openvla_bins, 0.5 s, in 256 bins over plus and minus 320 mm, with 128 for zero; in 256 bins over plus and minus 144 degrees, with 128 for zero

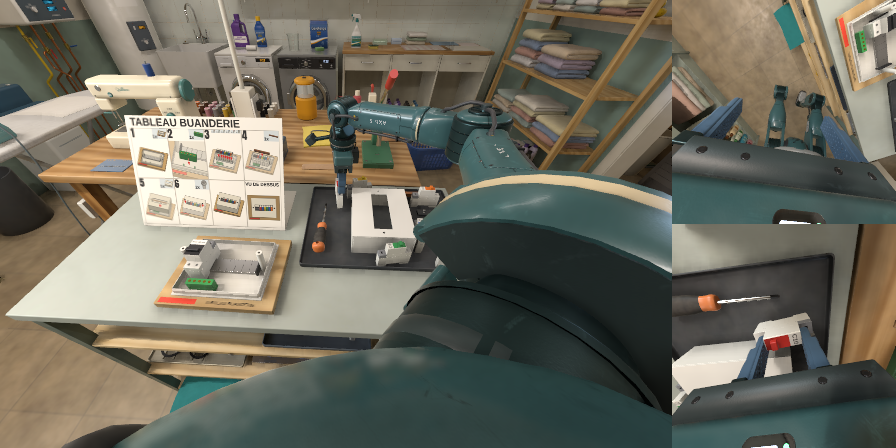R 15 -119 713, -1 71 70, -7 -70 71, 44. L -335 105 136, 0 72 70, 71 -49 51, 110. Base. Head -45 44. Camera 497, 0 -72 -70

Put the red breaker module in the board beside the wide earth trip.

121 115 95 128 128 128 79 128 128 128 128 128 128 255 128 128 128 128 128
